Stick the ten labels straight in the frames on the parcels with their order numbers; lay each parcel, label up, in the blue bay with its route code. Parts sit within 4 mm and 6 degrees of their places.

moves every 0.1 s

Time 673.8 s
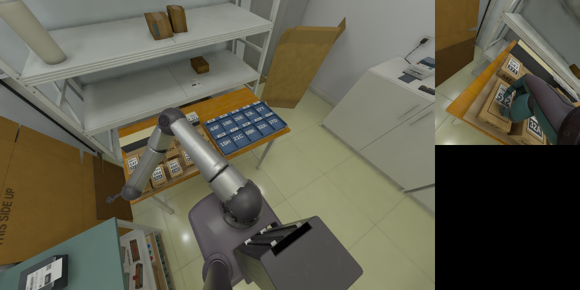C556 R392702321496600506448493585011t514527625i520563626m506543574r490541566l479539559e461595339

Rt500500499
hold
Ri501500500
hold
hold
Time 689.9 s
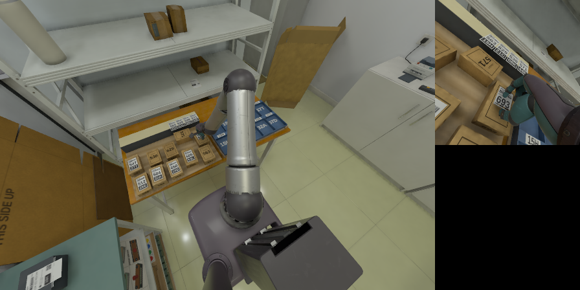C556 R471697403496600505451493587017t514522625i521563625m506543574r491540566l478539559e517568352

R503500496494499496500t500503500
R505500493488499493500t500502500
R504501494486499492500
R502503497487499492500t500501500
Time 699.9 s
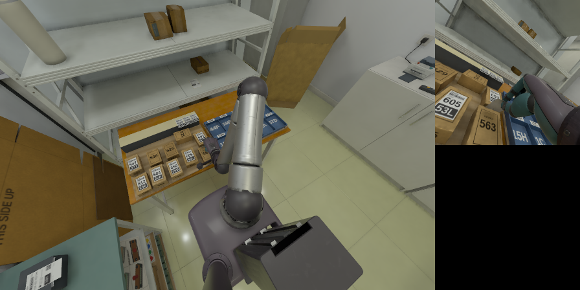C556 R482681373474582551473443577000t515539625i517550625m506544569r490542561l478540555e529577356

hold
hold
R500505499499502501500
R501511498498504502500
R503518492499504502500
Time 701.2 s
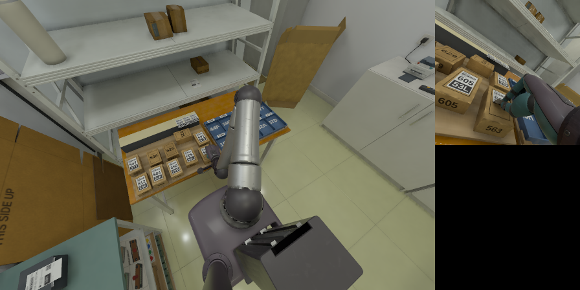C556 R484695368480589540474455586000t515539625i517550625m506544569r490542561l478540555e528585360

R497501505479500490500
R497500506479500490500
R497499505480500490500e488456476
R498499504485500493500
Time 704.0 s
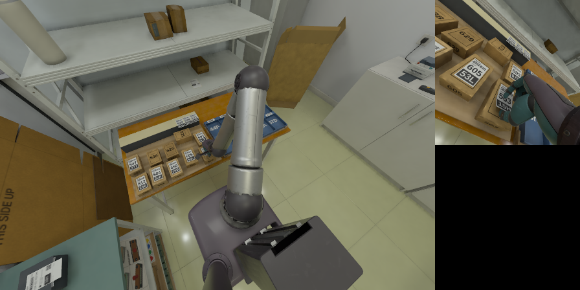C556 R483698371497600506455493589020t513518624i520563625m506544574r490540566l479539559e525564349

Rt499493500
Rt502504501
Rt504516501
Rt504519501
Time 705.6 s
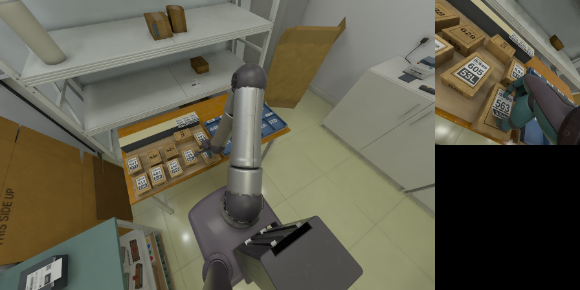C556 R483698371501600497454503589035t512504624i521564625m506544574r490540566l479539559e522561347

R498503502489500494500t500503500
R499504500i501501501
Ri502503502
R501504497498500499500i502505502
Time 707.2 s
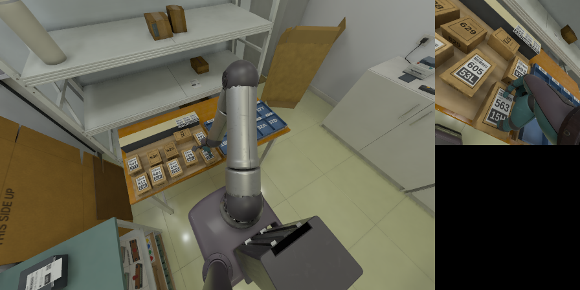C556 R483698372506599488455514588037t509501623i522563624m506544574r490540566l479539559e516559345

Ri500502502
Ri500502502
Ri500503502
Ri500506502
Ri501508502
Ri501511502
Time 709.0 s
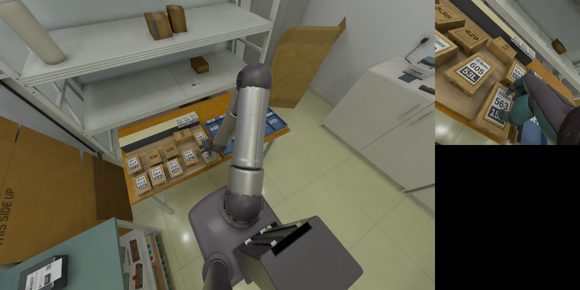C556 R484696370500600500449500586023t515521624i515574626m506543575r490540566l478539560e527561346

Ri500499500e504495496
hold
hold
hold
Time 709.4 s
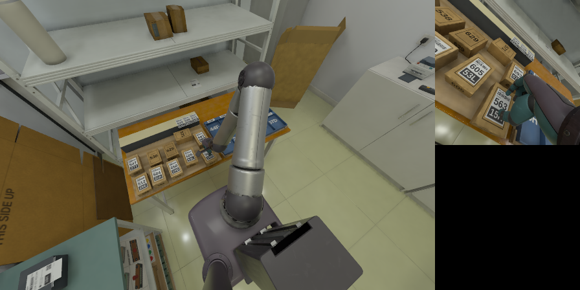C556 R484695370500600500449500586022t515521624i515573625m506543575r490540566l478539560e527560345

R496492504507500504500t500504500i500495500
R491484508514501508500
R485480514519501511500t500504500
R479480519521501512500t500504499i500495499m500500499r500500499l501500499
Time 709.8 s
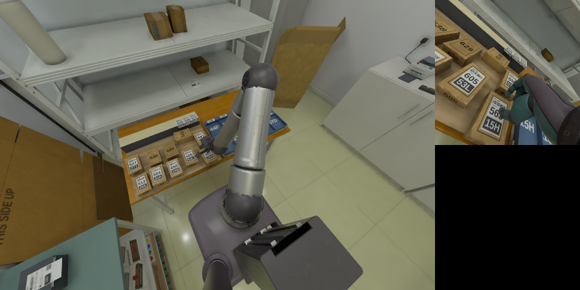C556 R480690374491599515450483585016t515525624i515568625m506543575r490540566l478539560e530561346

R470486529520501511500t501517496i502483495m500500497r500500497l501500498
R462493537518501510500t500505499i500494499m500500499r500500499l500500499
R456498544516501509500t501514496i502487496m500500498r500500498l500501498
R454500546515501509500t499491503i498510503m500500502r500500502l500500501e482536522
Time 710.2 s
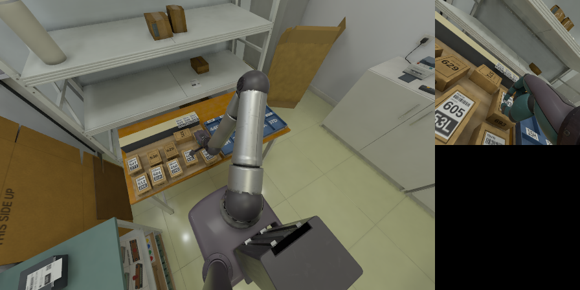C556 R467688388481592534455461580000t516537621i517555622m506543572r490540564l479539558e528569352

R453501547515501509500e480538521
R453502547515501508500t499489503e479539520
R453502547515501508500
R455503546515501508500
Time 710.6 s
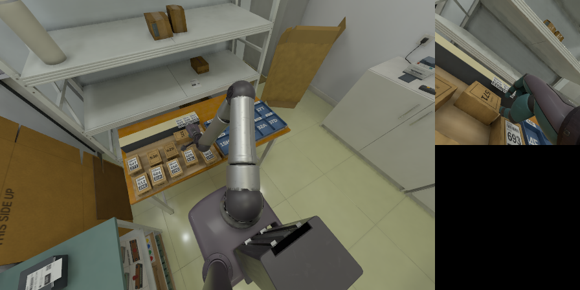C556 R451688404473583549460444572013t515527625i515566625m506543575r490540566l479539560e521582359

R460508544515500509500i500501500
R467512539515500509500
R479511526511500506500
R490506513
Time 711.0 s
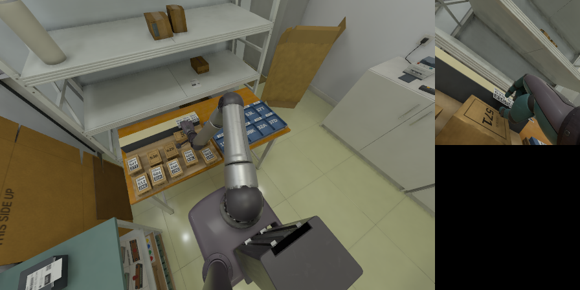C556 R440691416466572561465430563014t515526625i515567625m506543575r490540566l479539560e514596363

R498501504
hold
hold
R496503507t500501500i500499500
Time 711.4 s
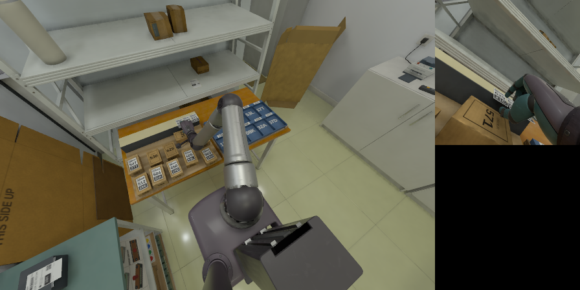C556 R440691417466571562466430562014t515526625i515567625m506543575r490540566l479539560e513598363

R492506513t501512497i502489497m500500499r500500499l500500499
R489506518t500504500i500497500r500500499l501500500
R490503518t501514496i502487496m500500498r500500498l500500499
R493500513t500497501i499504501m500500501r500500501l500500501
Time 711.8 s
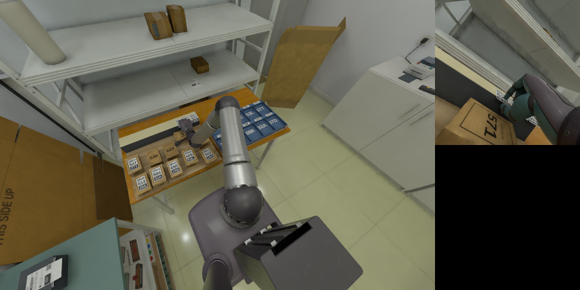C556 R436693423466571562466430562000t516537623i517557623m506543573r490540565l479539559e511601363

Ri499504501m500500501r500500501
Rt499493502
hold
hold
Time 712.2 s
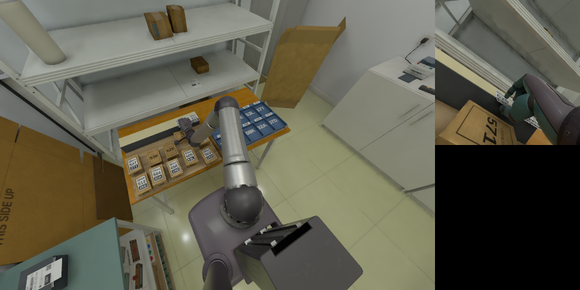C556 R435693424466571562466430562008t515530624i515563625m506544574r490540566l479539560e510601363

hold
R502499498t500505500i500496500
R502498497
R503497497t500505500i500496500
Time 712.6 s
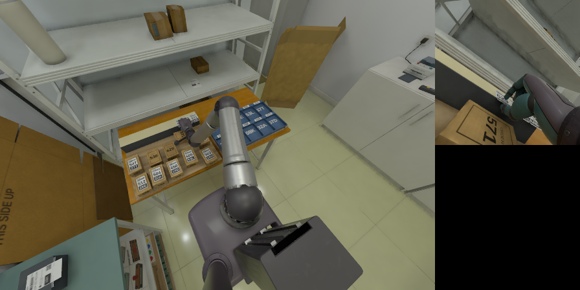C556 R436693424466571562466430562002t515534624i516560625m506543574r490540566l479539560e510601363

R502496496t500504500i501496500
R502497496t500504500i501496500
R502497496t500504500i501496500
Rt500504500i500496500
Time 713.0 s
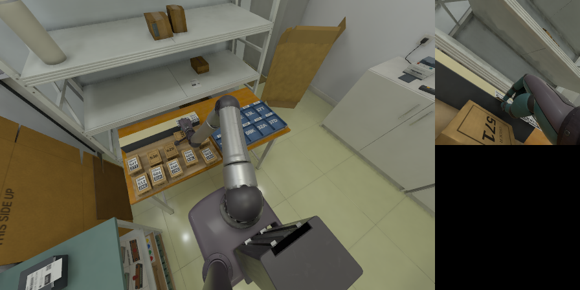C556 R436692423466571562466430562000t515538624i517556625m506543574r490540566l479539560e510600363

Rt500504500i500496500
Rt500504500i500496500
R501497499t500504499i500496499m500500499r500500499l500500499
R501486500t500504498i501496498m500500497r500500497l501500498e505492499
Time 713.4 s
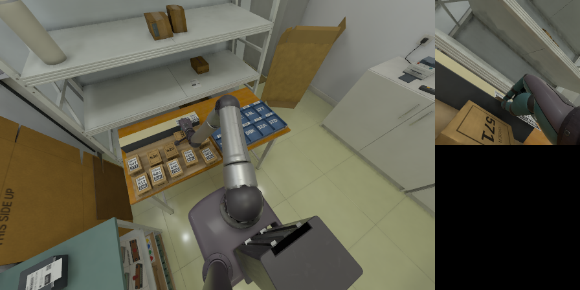C556 R436692423466571562466430562000t515541625i516554626m506544574r490540566l478539559e510600363

R500473501t500506498i501494498l501500497
R500463500m500500497r500500497
R499460498m500500497l500501498
R495465487499501500500r500501498l500501498
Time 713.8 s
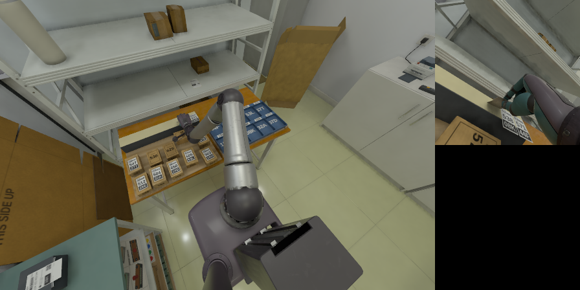C556 R436680423466571562466430562000t515541624i516553626m506544570r490540562l479540556e513591361

R491471474497502500500m500500498
R485483457495502500500
R482492446493503499500r500500499
R480500439493503499500e480491494
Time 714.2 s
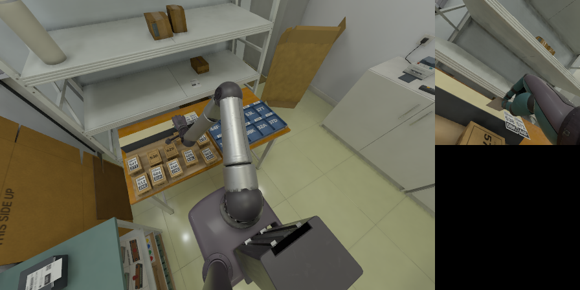C556 R431675409468575558467434567000t515541624i516553626m506544568r490541561l479540555e510583358

R479502437493504499500e478496495
R480503437493504499500
R480505438492504499500
R483513445493503499500
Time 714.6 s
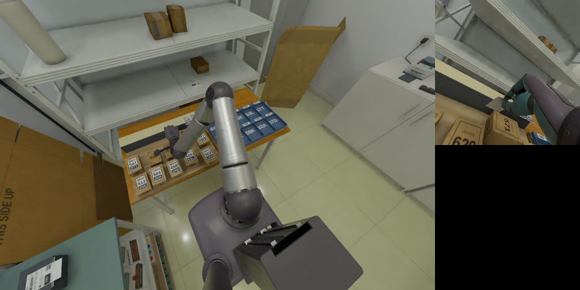C556 R425676388471580553470440574000t515541624i516553626m506544568r490541561l479540555e502581357

R486520456495502499500
R492518473497501499500
R497510487
R500503496
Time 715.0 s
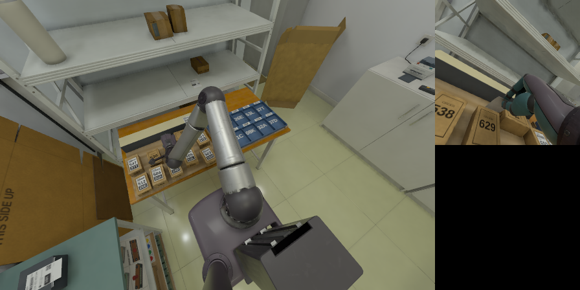C556 R422682379473582551470443576000t515541624i516553626m506544568r490541561l479540555e495586356

hold
hold
hold
R501507498501500501500
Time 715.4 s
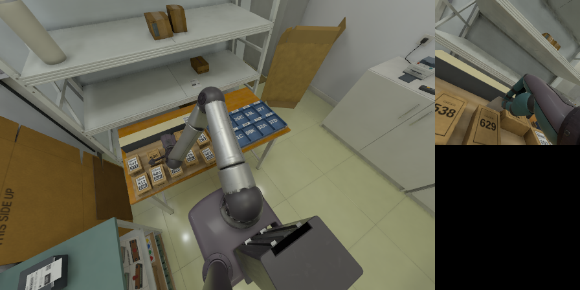C556 R422682378473582550470443577000t515541624i516553626m506544568r490541561l479540555e495586356

R503514496503499502500
R505521490
R508522486
R509522485e494524504
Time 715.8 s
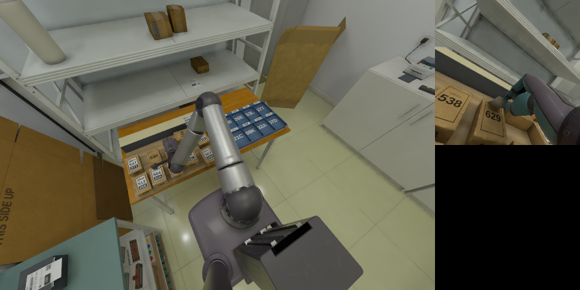C556 R423688376471580552471441575000t515541624i516553626m506544568r490541561l479540555e492592357

R508522486
R506519491497500498500
R503515496493500496500
R501510500487500493500
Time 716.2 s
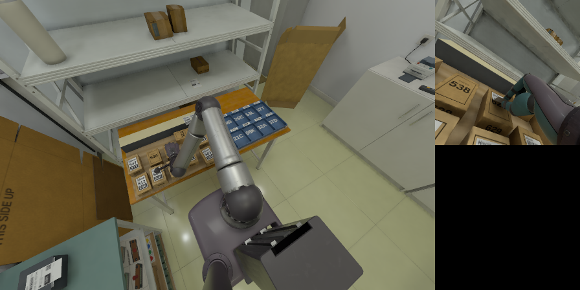C556 R425695373473583549469445577000t515541624i516553626m506544568r490541561l479540555e491597358

R500506503483500491500t502505498
R499503505480500490500
R498501506479500489500e514473497
R498499506479500489500e513474496
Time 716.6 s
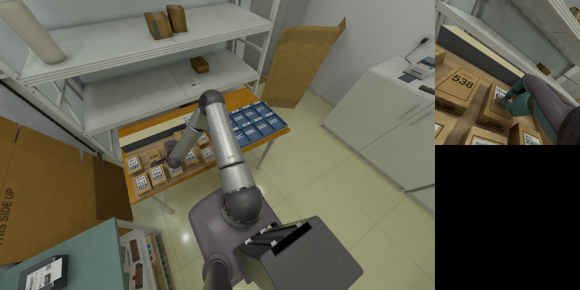C556 R424697374484594529464467587000t516542624i516553626m506544568r490541561l479540555e495590358

R497498505480500489500
R498498504485500493500
hold
hold
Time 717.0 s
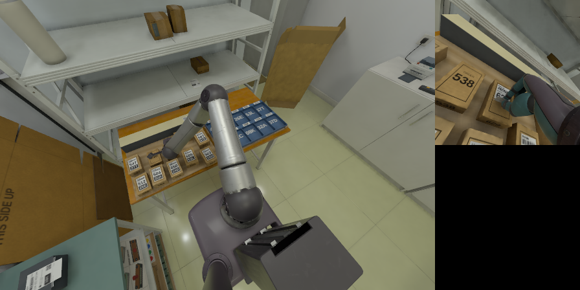C556 R424697374492599513462485591000t516542624i516553626m506544568r490541561l479540555e497584356

hold
hold
R499500501498494498500t501504499i501496499
R499501504496488496500t500501500i500499500
R499502505496488496500t500499500i500501500
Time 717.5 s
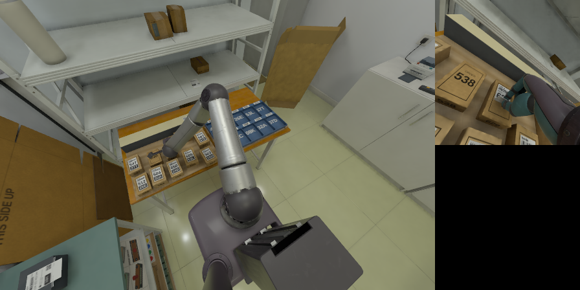C556 R423697375493599511457487589000t515542624i516554626m506544568r490541561l479540555e498582356

R499503504497493497500t500496500i499503499
R500503502t500493500i499504499
R500502501499500499500t500488501i499508499m500500502r500500502l500500502
R500502501498500499500t499487501i499506500l500499502
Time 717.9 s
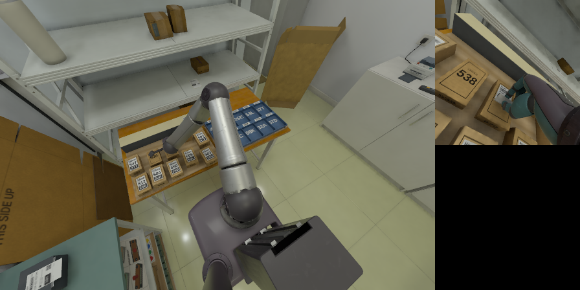C556 R423698376495600508451491587000t516540623i516558625m506544569r490541561l479540556e498581356

Rt499486502m500500502r500500503l500499503
Rt500488502m500500502l500500502
Rt500491502m500500502r500500502l500500502
R501501500i500499500m500500502r500500502
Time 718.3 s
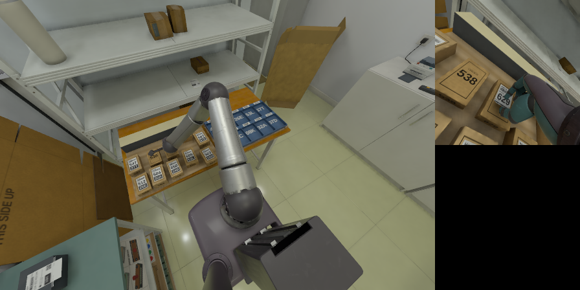C556 R423698376496600506451493587013t515525625i515562625m507544572r491541564l478539559e498581356

R501500500500500500500t499500500i500499500m500500502
Rt500503500
Rt500505500
Rt498495500i504502500m500500501
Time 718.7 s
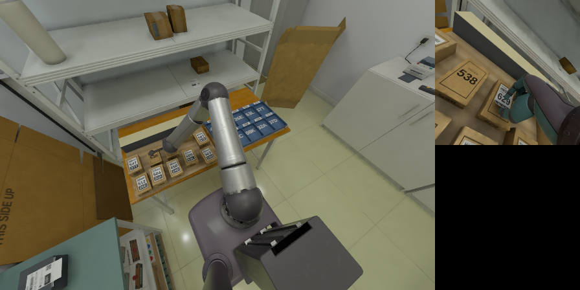C556 R423698376496600506451493587012t515525625i515561625m507544574r491541566l478539559e498581355

Rt498491499
Rt497486499i504502500
Rt498488499i502501500
Rt499494499
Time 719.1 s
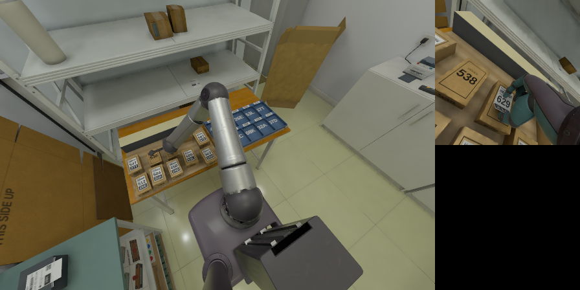C556 R423699376496600506451493587025t513514624i520563625m507543574r491541566l478539559e498581355

Rt501503500i501500500
Rt503513501
Rt504521501
Rt504521500
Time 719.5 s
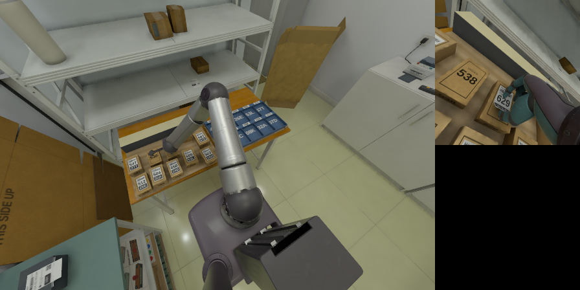C556 R423698376496600506451493587019t514519625i521563625m507543574r491541566l478539559e498581355

Rt504520499
Rt502507499
Rt499493500
Rt497485501
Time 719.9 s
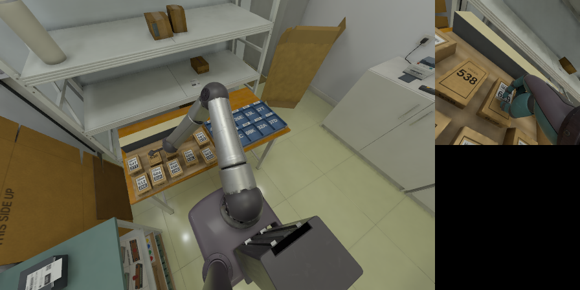C556 R423699376496600506451493587000t518538624i521563625m507543574r491541566l478539559e498581355

Rt496486500
R501499500499500499500
R500500502494500496500t499497499
R498500504488500493500t499500500e490490493
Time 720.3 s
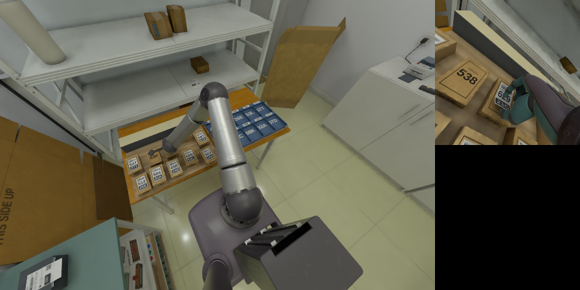C556 R423699376498600504451495587016t514523624i521563625m507543574r491541566l478539559e497581355

R497501504485500492500t500501500
R497502502486499493500
R498503501
Ri500503501
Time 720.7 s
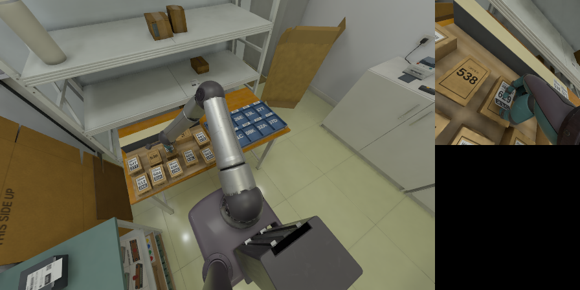C556 R422699377506599490451511586014t514523624i521562625m507543574r491541566l478539559e494579353

R500503498498500499500i500505502
Ri501508503
Ri501511503
Ri502513503
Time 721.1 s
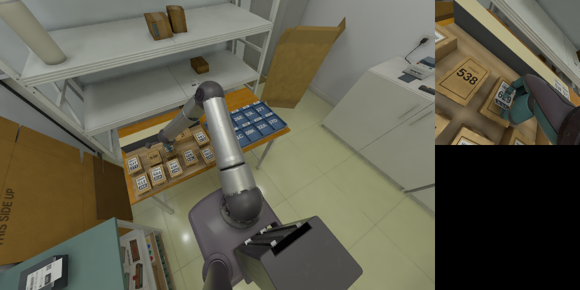C556 R422699377507599488451514586014t514524624i521561625m507543574r491541566l478539559e494579353

Ri502515502
Rt498484500i502514502
Rt497481500i501514502
R501504498i500512502
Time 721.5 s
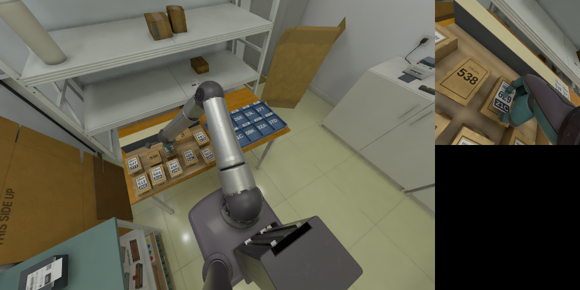C556 R422699377507599488451514586027t512512625i521563625m507543574r491541566l478539559e494579353

Ri499511502
Ri499510502
Ri499508502
Ri500507502
Ri501506502
Ri502505502
